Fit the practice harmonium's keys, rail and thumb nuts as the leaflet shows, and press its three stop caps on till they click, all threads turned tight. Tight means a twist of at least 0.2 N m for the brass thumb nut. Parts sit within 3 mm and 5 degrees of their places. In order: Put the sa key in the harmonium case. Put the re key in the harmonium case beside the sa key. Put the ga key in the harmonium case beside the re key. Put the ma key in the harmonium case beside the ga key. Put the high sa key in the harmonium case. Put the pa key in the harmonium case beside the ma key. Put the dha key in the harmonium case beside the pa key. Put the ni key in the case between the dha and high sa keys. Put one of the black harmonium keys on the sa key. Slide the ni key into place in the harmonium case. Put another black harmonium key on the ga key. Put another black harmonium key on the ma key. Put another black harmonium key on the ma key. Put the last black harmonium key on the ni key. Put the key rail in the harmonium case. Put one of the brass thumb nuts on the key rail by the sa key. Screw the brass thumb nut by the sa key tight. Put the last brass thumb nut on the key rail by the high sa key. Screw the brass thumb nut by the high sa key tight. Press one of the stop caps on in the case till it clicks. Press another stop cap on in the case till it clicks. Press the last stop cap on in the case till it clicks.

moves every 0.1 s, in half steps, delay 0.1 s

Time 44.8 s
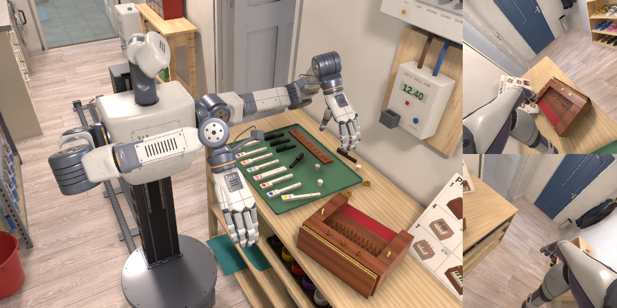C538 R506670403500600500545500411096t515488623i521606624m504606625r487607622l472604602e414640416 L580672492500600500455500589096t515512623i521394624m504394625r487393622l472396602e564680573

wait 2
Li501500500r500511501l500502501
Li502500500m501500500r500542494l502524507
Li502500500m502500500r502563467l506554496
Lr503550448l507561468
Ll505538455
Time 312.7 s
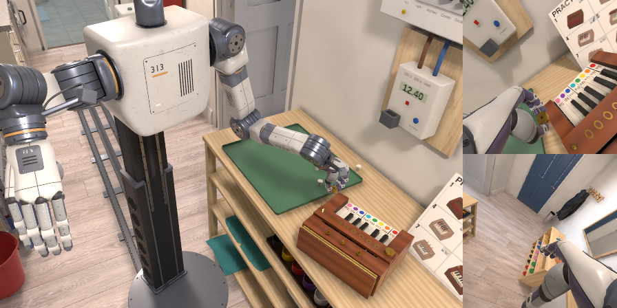C538 R430620360500600500537500407096t515488623i521606624m504606625r487607622l472604602e346607396 L585720483501600501414501448020t515472624i524437625m506437625r490458556l478458551e515689537

L457526444498512501500t501491498
L475516467
L487508483
L496502495498502501500
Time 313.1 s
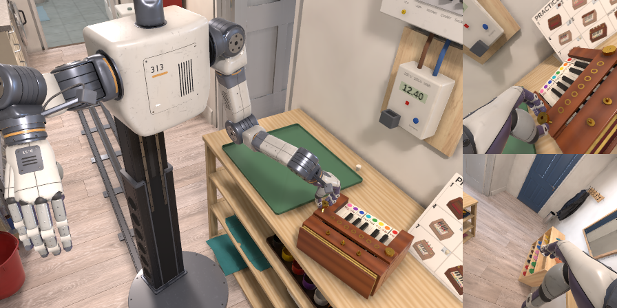C538 R430620360500600500537500407096t515488623i521606624m504606625r487607622l472604602e346607396 L578724473501600500411501454020t515472624i524438626m507437625r490457556l478458551e511690532

hold
L501500502
hold
hold
L500502500503500501500e510498503
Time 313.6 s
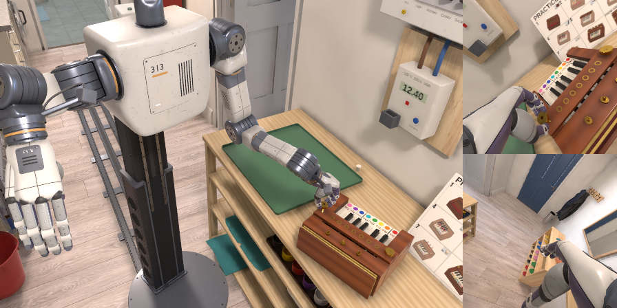C538 R430620360500600500537500407096t515488623i521606624m504606625r487607622l472604602e346607396 L577724473501600499411500455020t515472624i524438626m507437625r490457556l478458551e511690532

Le517496504
L500506500
L500510500
L497512499
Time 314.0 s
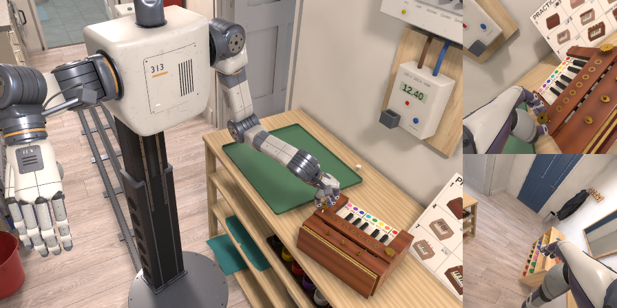C538 R430620360500600500537500407096t515488623i521606624m504606625r487607622l472604602e346607396 L577725473500600500411500455020t515472624i524438626m507437625r490457556l478458551e513690532

L498510501
L500512500
L500512500
L500512500
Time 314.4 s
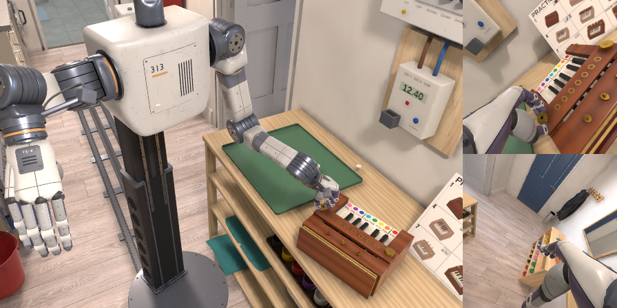C538 R430620360500600500537500407096t515488623i521606624m504606625r487607622l472604602e346607396 L577728473500600500411500455020t515472624i524438626m507437625r490457556l478458551e512690533

L500510500
hold
L500498500t502488497i498507498m499504499
hold
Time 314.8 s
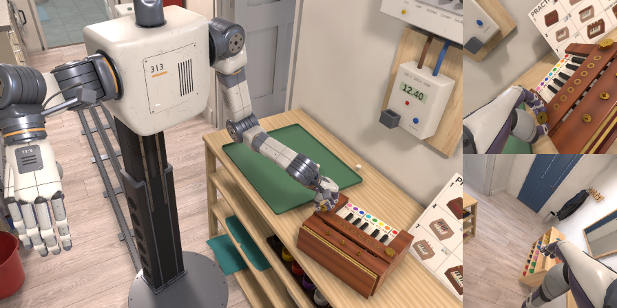C538 R430620360500600500537500407096t515488623i521606624m504606625r487607622l472604602e346607396 L577729473500600500411500455020t515472624i524438626m507437625r490457556l478458551e512690533

L500500500
Li499507497
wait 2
Lt501493499i499504499m500502499
Lt500499500i500501500m500501500
Lt500502500i500498500m500498500
Lt500504500i500496500m500496500
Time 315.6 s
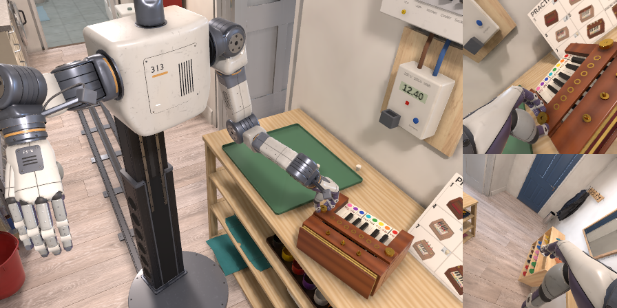C538 R430620360500600500537500407096t515488623i521606624m504606625r487607622l472604602e346607396 L577729473500600500411500455022t515473625i524437625m506436625r490457556l478458551e512690533

Lt500504500i499496500m500495500
Li500496500r500500501
Lt500500499i500497500r500503503l500501501
Lt500499500r500502506l501502505
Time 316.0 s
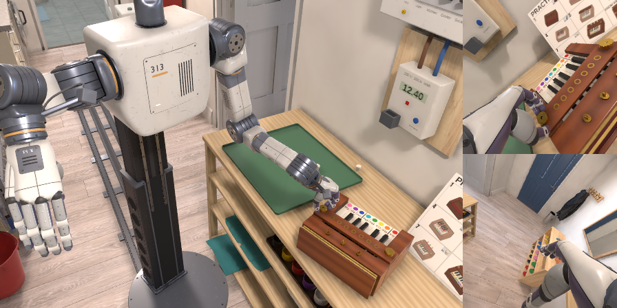C538 R430620360500600500537500407096t515488623i521606624m504606625r487607622l472604602e346607396 L577729473500600500411500455030t515477625i524432625m506431625r490458556l478458551e512690533

L495500498r500501504l500501504
L482500492r500500503l500501503e497500499
L481500477r500500502l500501504e513498495
L498500460m501500500r500500502l501501504e529496476
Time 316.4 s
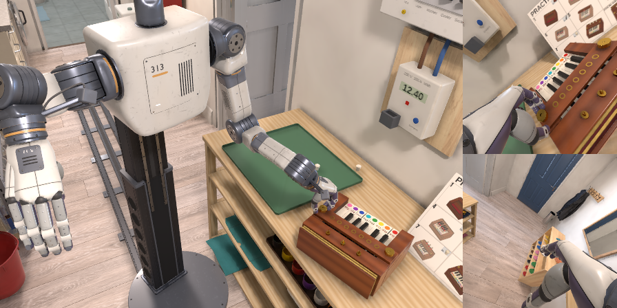C538 R430620360500600500537500407096t515488623i521606624m504606625r487607622l472604602e346607396 L575729472500600501411500455032t515476625i524428626m506429626r490460562l478460555e511690532

L521502464r500500502e532494471
L540502498m501508498r500500502e517496489
L540500532m500508498r500500502e506498515
L512500543m500502500r500500502
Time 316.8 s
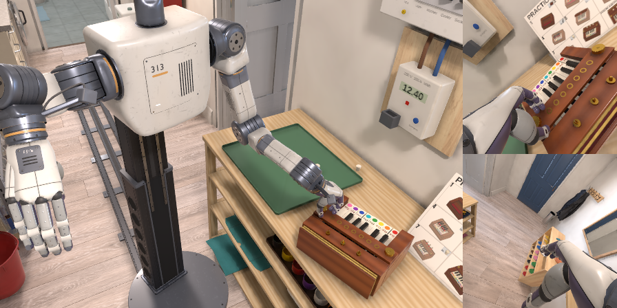C538 R430621359500600500537500407096t515488623i521606624m504606625r487607622l472604602e346607396 L580729469500600501411500455030t515476625i524431625m506431625r490460564l479461559e516689529

L490498540m500499500
L484500542t497497499
L475500535t493494499
L453500516t493489498
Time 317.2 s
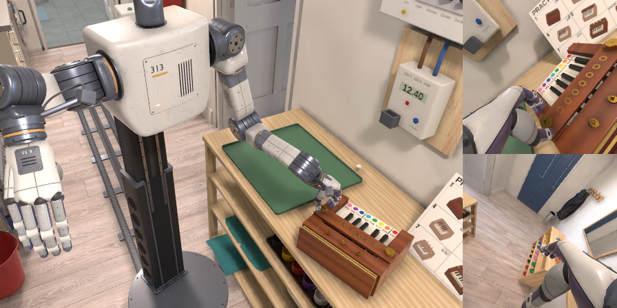C538 R430620360500600500537500407096t515488623i521606624m504606625r487607622l472604602e346607396 L579729476500600500411500455037t518483625i524431625m506431625r490460566l479461559e514689535

L448502488
L481502462t500499500e505502473
L516500447e537498458
L526500434t502502500e541496446
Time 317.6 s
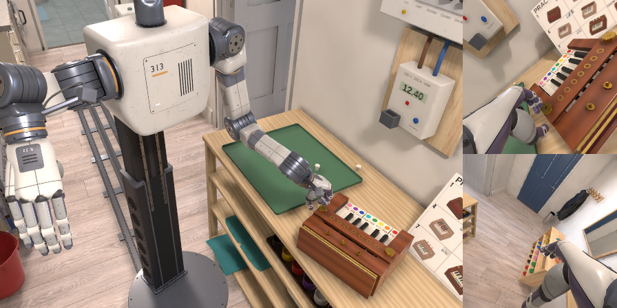C538 R430620360500600500537500407096t515488623i521606624m504606625r487607622l472604602e346607396 L573729474500600501411501454032t513474624i523425626m506431625r490460566l479461559e510690536

L531502452t501501500i500509499
L542500492i500505499e516498485
L538500533i500501500m500507499e506498515
L513498544500500500500i500499500m500502500
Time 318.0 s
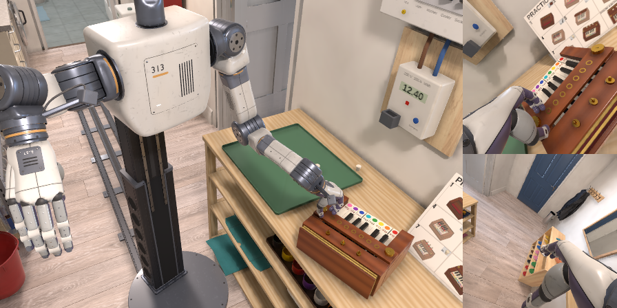C538 R430621359500600501537501407096t515488623i521606624m504606625r487607622l472604602e346607396 L581729469500600501411500455030t515476624i524432625m506430625r490460566l479461559e516689529

L490498542
L486500542m500499500
L475502535t492494499
L451502517t492490499
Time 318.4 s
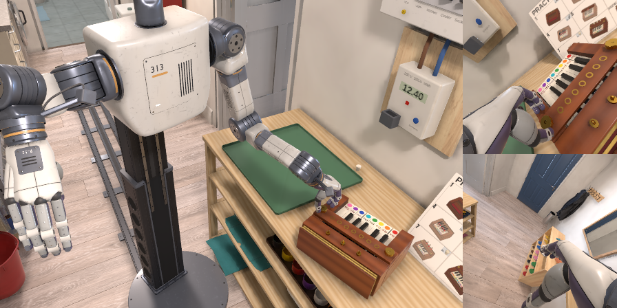C538 R430620360500600500537500407096t515488623i521606624m504606625r487607622l472604602e346607396 L579729476500600500411500455037t518483625i524431625m506431625r490460566l479461559e514689535

L449500490t497493499
L481500462t501499500e503504473
L516500447t502501500e536498459
L528502434e539496446
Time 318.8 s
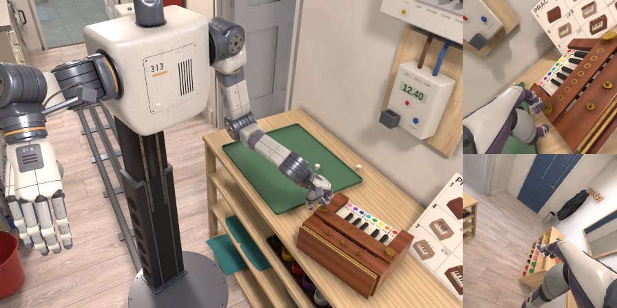C538 R430620361500600500537500407096t515488623i521606624m504606625r487607622l472604602e346607396 L573729474500600501411501454032t514474624i523424626m506431625r490460566l479461559e510690536

L533502451i501510499
L542500492m501506499e516498485
L537498535i500501500m500506499e505498518
L512500547m500501500
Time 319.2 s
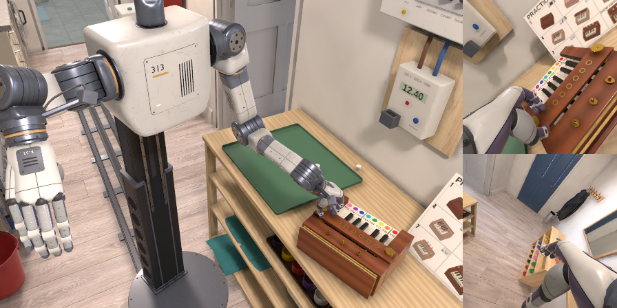C538 R430621359500600501537501407096t515488623i521606624m504606625r487607622l472604602e346607396 L581729469500600501411500454029t515475624i524432625m507430625r490460566l479461559e516689529

L490500540
L486502542i500499500
L475502535t492494499
L453502516t493490499
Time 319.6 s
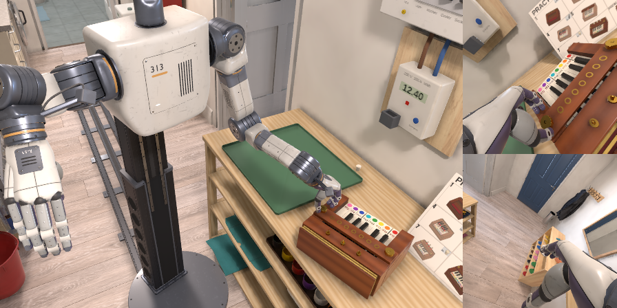C538 R430620360500600500537500407096t515488623i521606624m504606625r487607622l472604602e346607396 L579729476500600500411500455037t518483625i524431625m506431625r490460566l479461559e513689535

L448500488t497493499
L482500464t501499500e503504475
L516500447t502501500e536500459
L528500434e542498448
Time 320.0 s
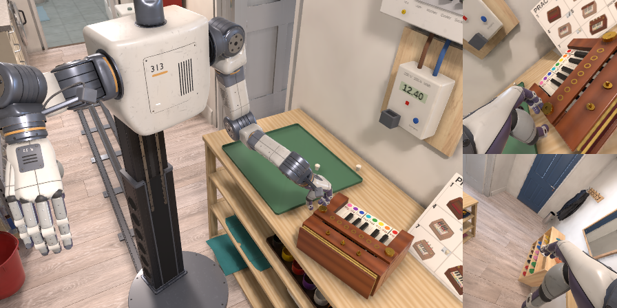C538 R430620361500600500537500407096t515488623i521606624m504606625r487607622l472604602e346607396 L573729474500600501411501454031t514474624i523425626m506431625r490460566l479461559e509690536

L533502451i500509499
L540502493e514496486
L538500533i500501500m500506498e504498516
L512498547i500499500m500501499
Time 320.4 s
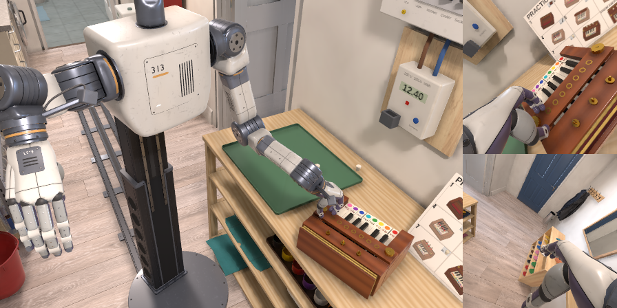C538 R430621359500600500537501407096t515488623i521606624m504606625r487607622l472604602e346607396 L580729469500600501411500454029t515475624i524432625m506430625r490460566l479461559e516689529

L490498540
L486500542m500499501
L477500535t492495499
L453500516t492490499
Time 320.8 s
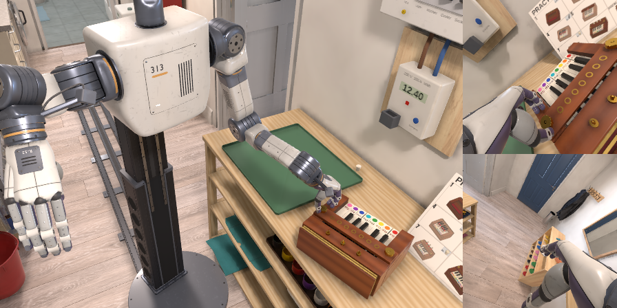C538 R430620360500600500537500407096t515488623i521606624m504606625r487607622l472604602e346607396 L579729476500600500411500455038t519483625i524431625m506430625r490460566l479461559e513689535

L448502488t496492499
L479502463t500498500e509500479
L516500447t502501500e536496460
L529500435i501505500e537498445
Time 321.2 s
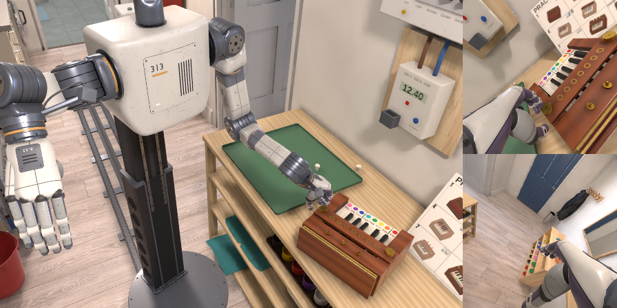C538 R430620361500600500537500407096t515488623i521606624m504606625r487607622l472604602e346607396 L573729474500600501411501454032t513474624i523424626m506430626r490460566l479461559e510690536

L531502452i501509499
L540502493i500505499m501506498e514498486
L538498533i500501500m500507498e506496517
L513498546i500499500m500502499
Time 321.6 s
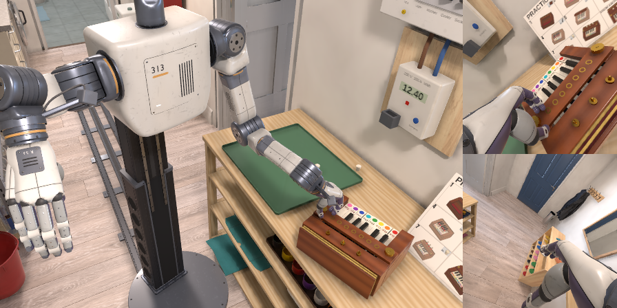C538 R430621359500600501537501407096t515488623i521606624m504606625r487607622l472604602e346607396 L580729469500600501411500454029t515475624i524432625m506430625r490460566l479461559e516689529

L490500542m500500501
L486502542m500499501
L491500538t492494499
Lt492490499
